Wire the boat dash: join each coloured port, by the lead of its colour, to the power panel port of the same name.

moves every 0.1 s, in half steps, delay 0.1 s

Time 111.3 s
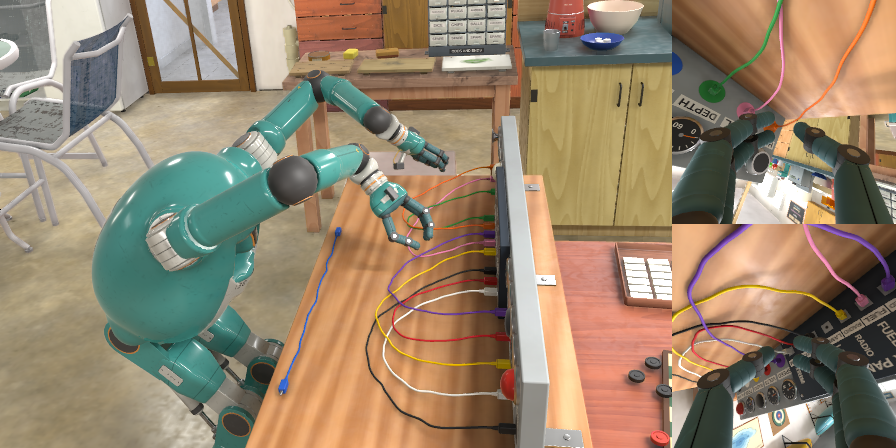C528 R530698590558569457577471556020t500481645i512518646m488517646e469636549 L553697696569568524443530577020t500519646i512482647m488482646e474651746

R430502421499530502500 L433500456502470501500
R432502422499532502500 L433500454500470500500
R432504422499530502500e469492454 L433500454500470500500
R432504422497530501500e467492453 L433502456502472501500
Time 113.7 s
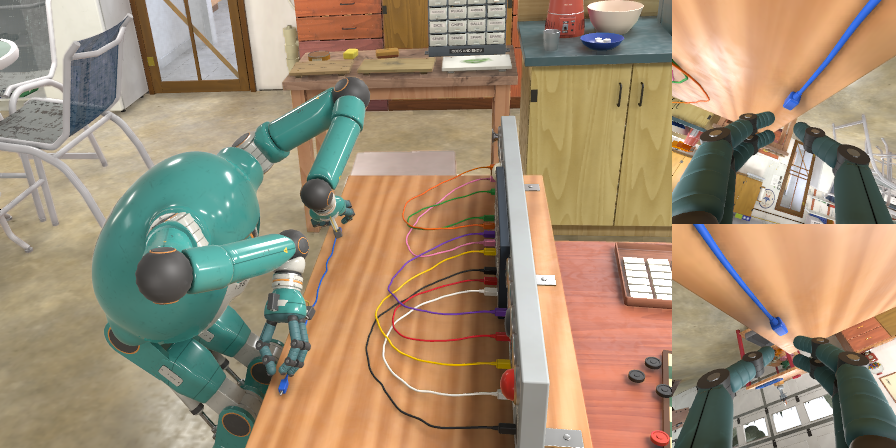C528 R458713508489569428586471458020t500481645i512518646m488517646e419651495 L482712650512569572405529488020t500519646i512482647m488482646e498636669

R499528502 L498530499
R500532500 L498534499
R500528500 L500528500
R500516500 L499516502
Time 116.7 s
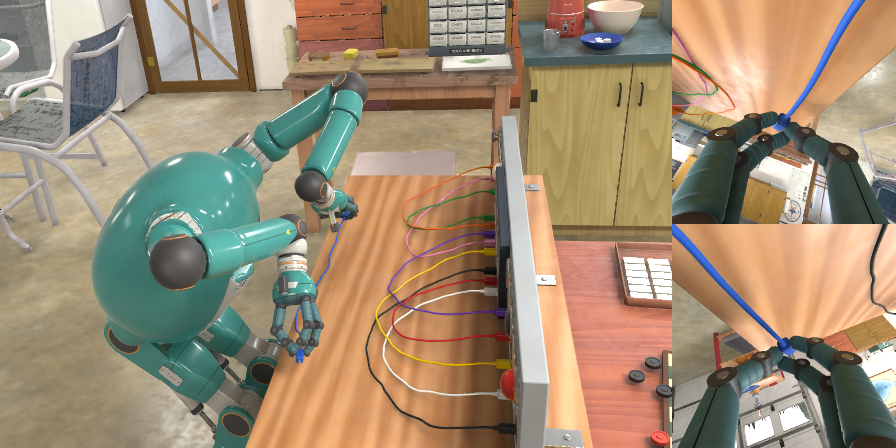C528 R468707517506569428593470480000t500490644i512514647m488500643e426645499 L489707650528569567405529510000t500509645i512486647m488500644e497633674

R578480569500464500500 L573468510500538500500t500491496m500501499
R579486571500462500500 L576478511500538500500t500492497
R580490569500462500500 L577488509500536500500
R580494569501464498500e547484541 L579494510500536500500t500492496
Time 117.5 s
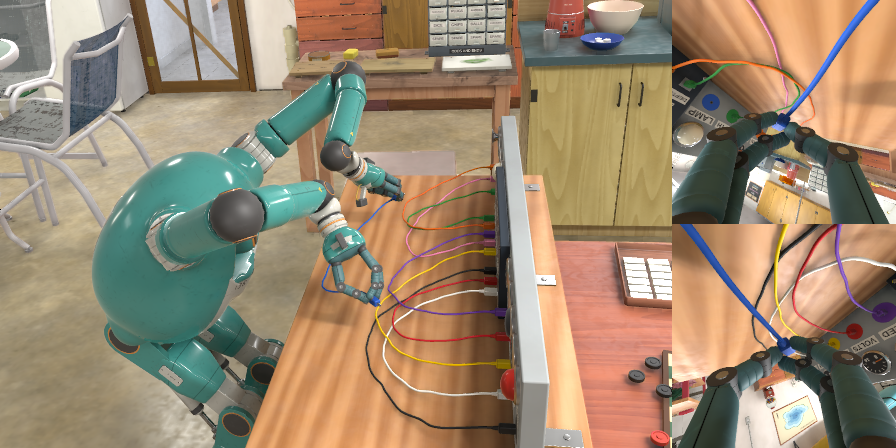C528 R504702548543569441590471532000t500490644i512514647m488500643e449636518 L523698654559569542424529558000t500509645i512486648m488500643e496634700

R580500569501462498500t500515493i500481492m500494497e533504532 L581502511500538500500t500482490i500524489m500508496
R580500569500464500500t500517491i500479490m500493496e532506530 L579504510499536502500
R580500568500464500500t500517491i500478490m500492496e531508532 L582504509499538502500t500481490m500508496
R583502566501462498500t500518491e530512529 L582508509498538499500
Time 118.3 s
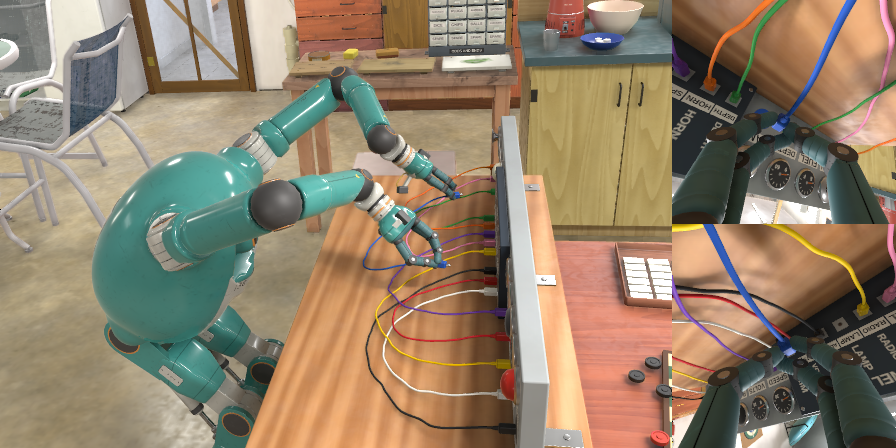C528 R541703578568568473560471575000t500491644i512514647m488497642e465640533 L560699657572569504467529590000t500508644i512486648m488502642e492645723

R578530550501466498500e528534522 L568532504498534499500
R559534531501476498500 L550534502498524499500
R535530514502486501500 L530528498498514499500
R516518503502494501500t500516492 L511518498t500486493i500522490m500504498
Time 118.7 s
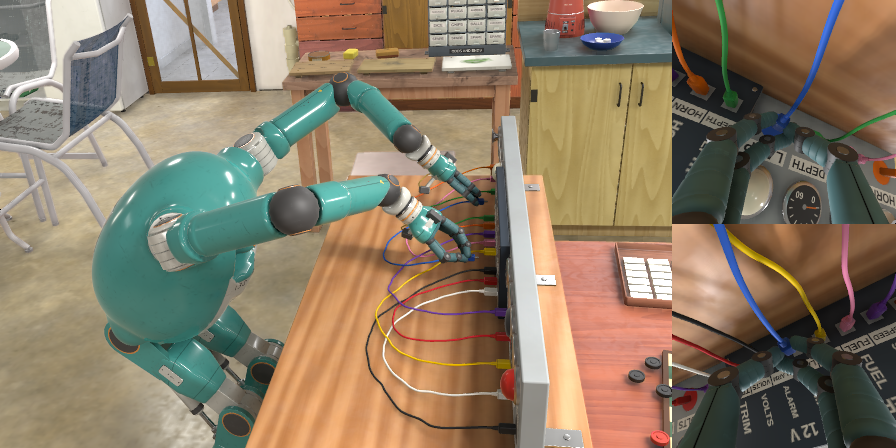C528 R557709589572568489540471587000t500492644i512514647m488497642e471647538 L575705658572568487489530595000t500508644i512486648m488502642e492650726

R504506499t500510496i500483493m500498499 L503506499500502500500t500492497i500517493m500499500
Rt500505498i500486495m500502501 Lt500494498i500516494m500498501
hold
Ri500487495 Li500515494
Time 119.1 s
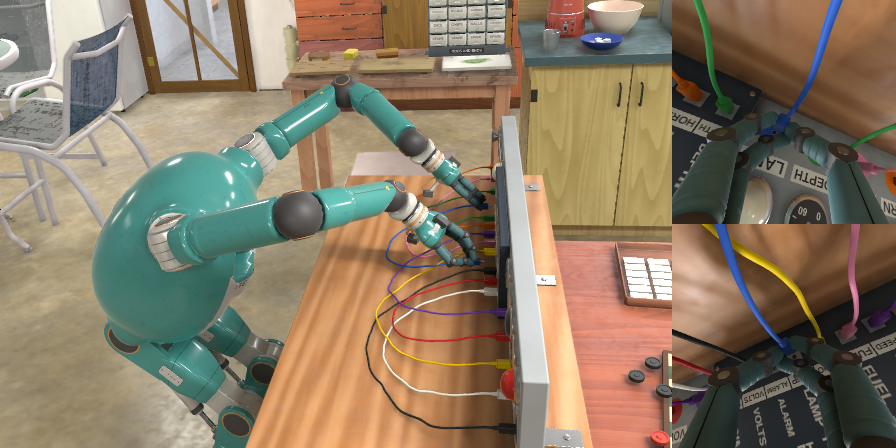C528 R559711590572568492538470588000t500491645i512514647m488498643e472649539 L576708658571568485492530595000t500509645i512486648m488501643e493651726

hold
R503500499 L503498499
R511496498499502502500 L513498500
R520496496501504504500 L522496499
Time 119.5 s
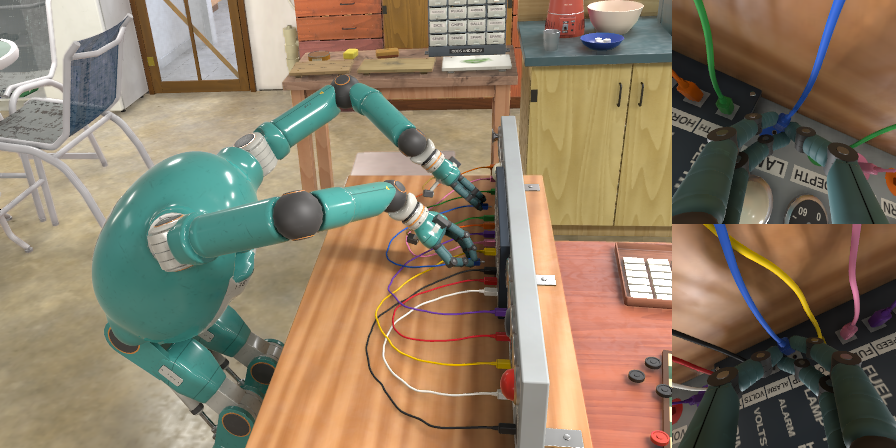C528 R559711590572568492538470588000t500490645i512513647m488499643e472649539 L577708658571568485492530595000t500509645i512486648m488500643e493651726

R523494495 L523498500
R521498494501502503500 L522498499499500502500
R518498498 L518500498
R515500499 L513500498
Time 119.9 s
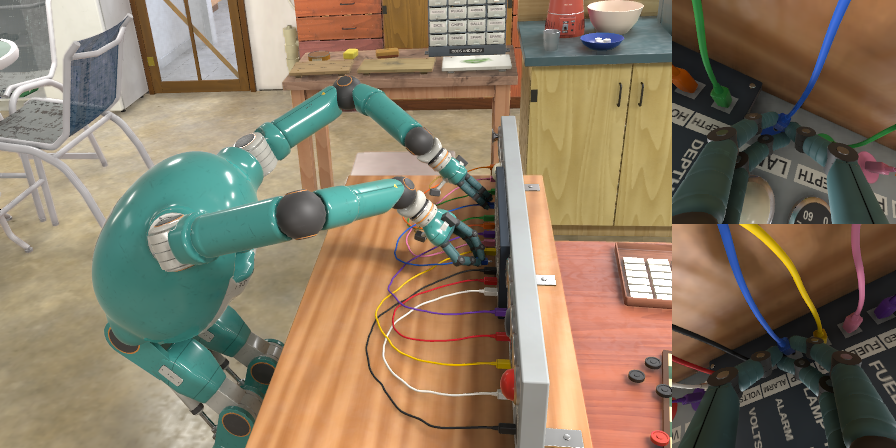C528 R564710589570570490541471586000t500490645i512513647m488499643e473650541 L581707657571569485492530595000t500509645i512486648m488500643e495651724

R511502498 L511502499
R508502496 L509502499e503494491
R507502498t500508497i500486495m500499500 L510502497t500491496m500501500
R510504497t500510496i500485494m500497499 L511502498t500489495i500517493m500503499
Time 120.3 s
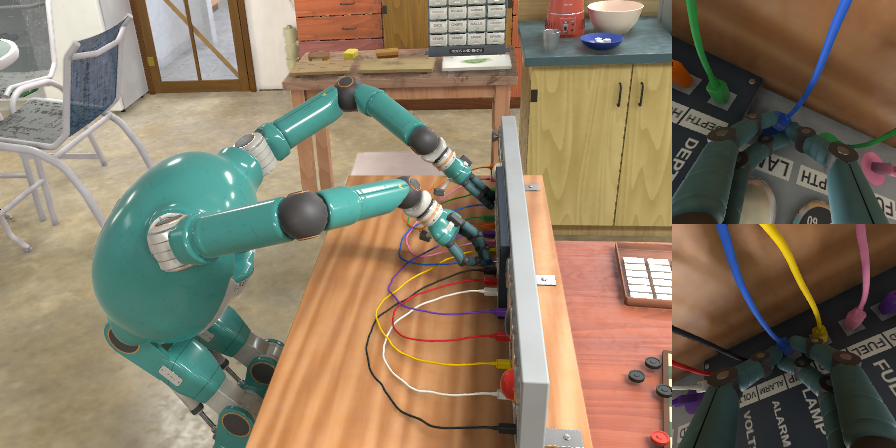C528 R566711588570570490541471586000t500490645i512513647m488499643e474651542 L583707657571569484492530595000t500510645i512487647m488500643e495651722

R513504498t500513494i500483492m500495497 L513504498t500486493i500519492m500505498
R514504496t500515493i500482492m500494497 L516504497t500484492i500520491m500506497
R516504495t500517492i500480491m500493497 L518506498t500482491i500522490m500507496
R519506494t500519490i500479490m500492496 L520506496t500480490i500523489m500508496
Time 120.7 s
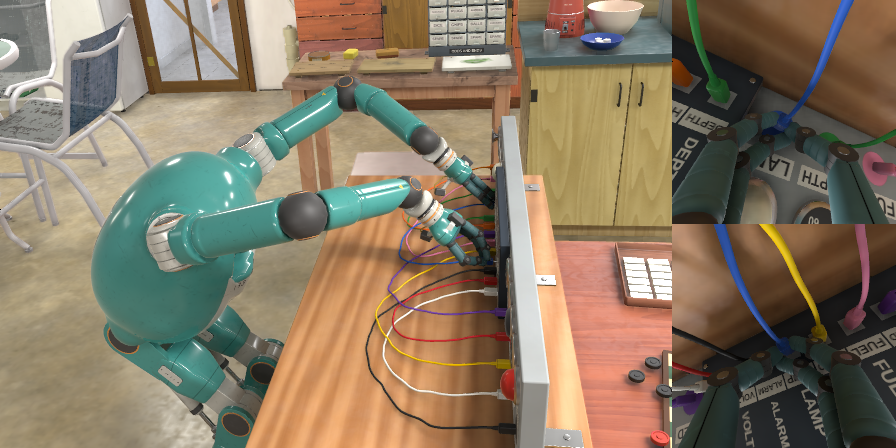C528 R566711588570571491541471586000t500490644i512512646m488498642e474652542 L584707657571569485492530595000t500509645i512487647m488502643e496651721

R521508494m500493496 L522506497m500507496
R525508494 L525508496t500479488i500521491
R526508492t500520489i500481492 L525508496
R528510493 L525510496
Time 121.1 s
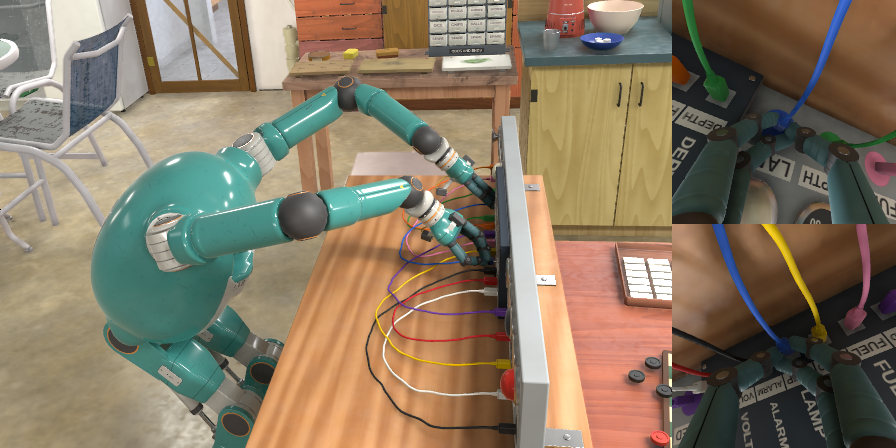C528 R567710588570571491541471587000t500490644i512512646m488496642e475652543 L585707657571569485492530595000t500509645i512487647m488503642e496651720

R528508493 L525512496
R523510493 L523508495
hold
hold
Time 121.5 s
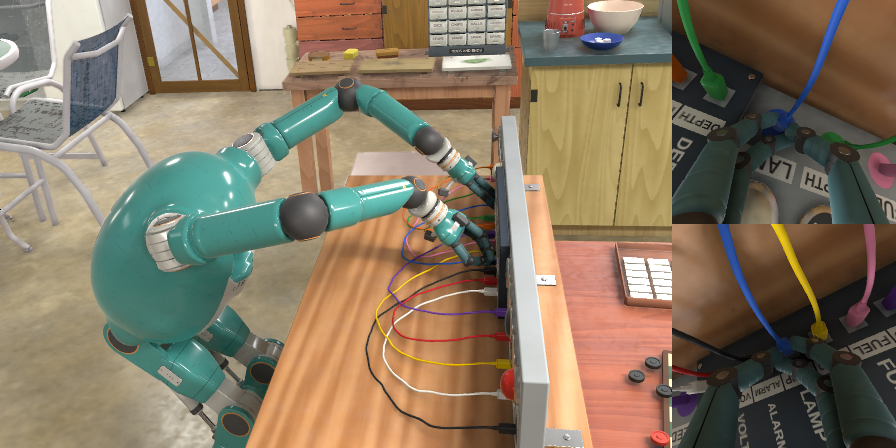C528 R569711588570571491541471587000t500491643i512513646m488496642e475653543 L586708657571569484492530595000t500508644i512487647m488503642e497652720

R512504496t500512495i500488496m500496498e502494507 L513502498t500487494i500513495m500504498
R505498498t500502499i500498499m500499499 L504498499t500498499i500502499m500501499
R498496499t500499500i500501500m500501500 L498496499501500498500t500501500i500499500m500499500
R494494500t500498500i500502500m500503500 L494492500t500502500i500498500m500497500
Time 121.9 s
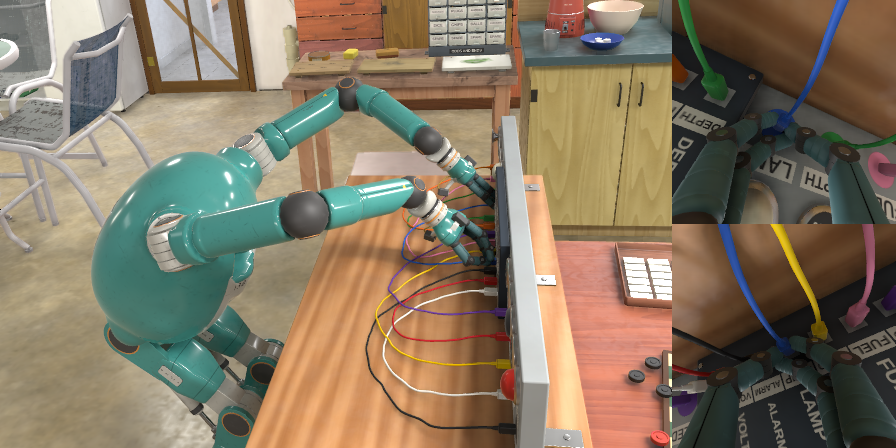C528 R568711588570571491541471587000t500490644i512513647m488497642e475651543 L586707657570569484492530595000t500509644i512486647m488503642e497651720

R489486501t500497499i500503499m500504500 L487484502t500503500i500497500m500496501
R480472502t500494500i500505499m500510501 L478472503t500506500i500495500m500490502
R460448505t500495501i500505499m500515503 L458452507i500495499m500485503
R442428508t500495502i500502501m500515504 L440434509t500505501i500499500m500485503
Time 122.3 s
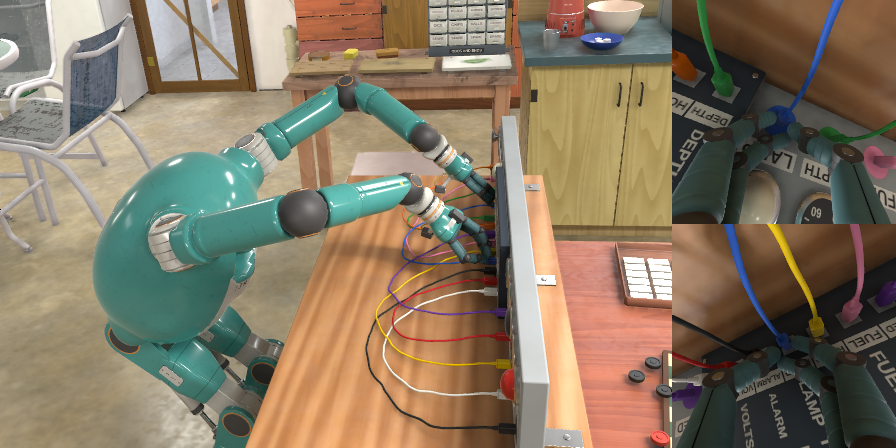C528 R566707588570570490541471586005t500487643i512517646m488501642e473649542 L583704657571569485492530595005t500513644i512483647m488499643e495650723

R428422512m500512503e462442481 L428424512t500503501m500489503e457470538
R427430511t500498501m500507502 L428428512i500501500m500493502
R432440508i500498500m500504501 L439434511m500496501e468490531
R445452507t500499500e476476483 L453446507t500501500e479500525
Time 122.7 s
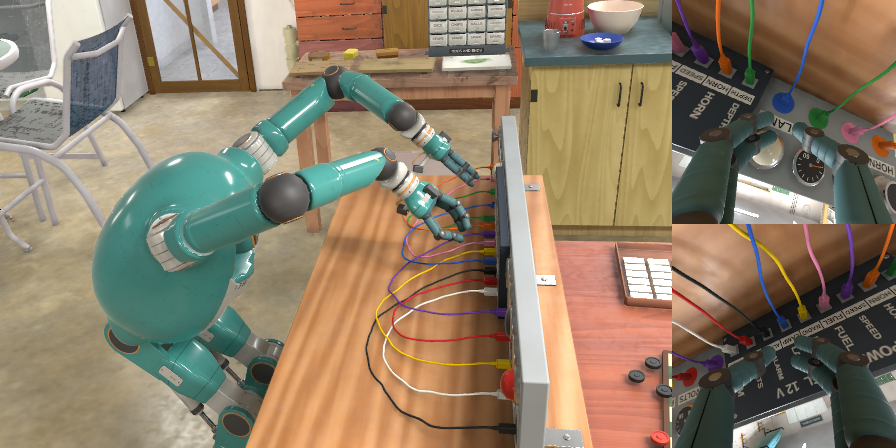C528 R552691591571570490541471587018t500482645i512519647m488516646e466638537 L568689659571568484492530595018t500518645i512481647m488484646e486645731

R469472504e491496489 L473470504
R489492501e502508494 L491490501
R500500500e504508499
R502500501
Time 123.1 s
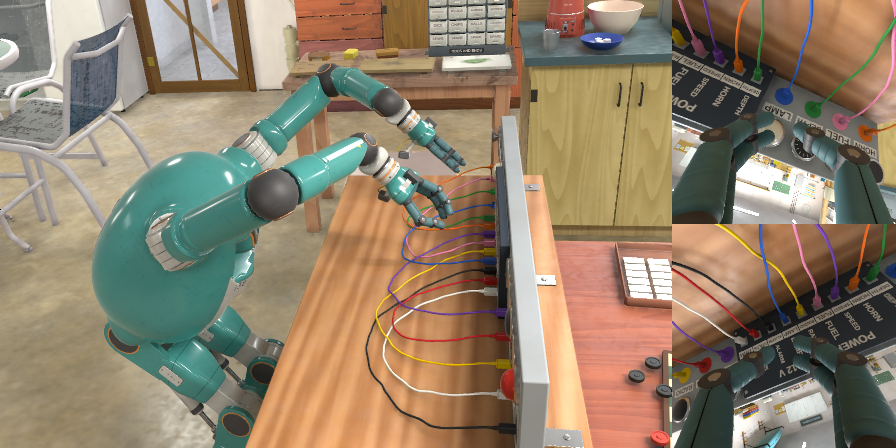C528 R544685591570570490541471586019t500481645i512518647m488517646e463636534 L562681661571569485492530595020t500519645i512482647m488482647e483645734

hold
hold
hold
hold
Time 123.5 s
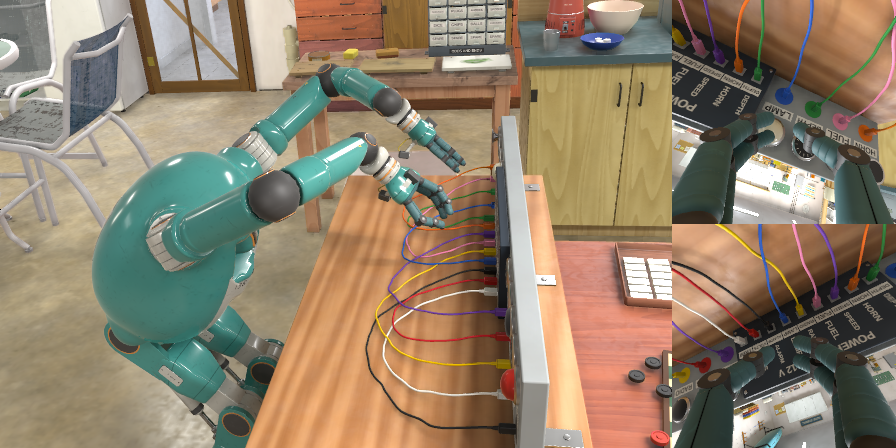C528 R544684592570570490541471586019t500481645i512518647m488517646e463636534 L562681661571569485492530595020t500519645i512482647m488482647e483645734

hold
hold
hold
hold
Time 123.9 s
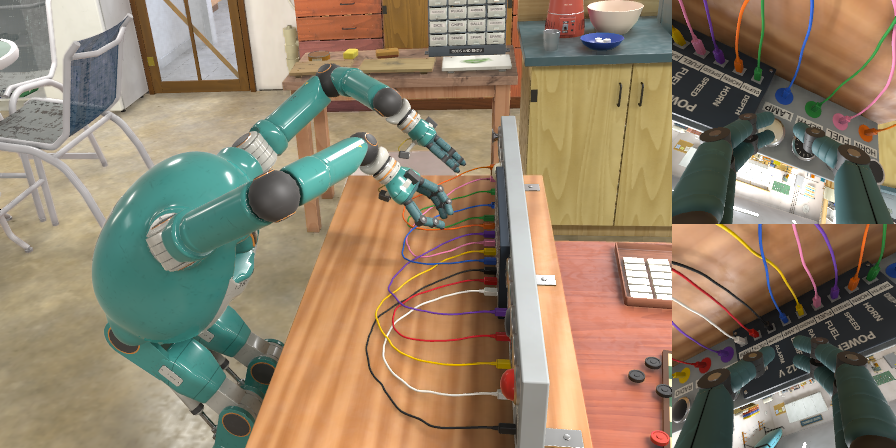C528 R544685591570570490541471586019t500481645i512518647m488517646e463636534 L562681661571569485492530595020t500519645i512482647m488482647e483645734

done
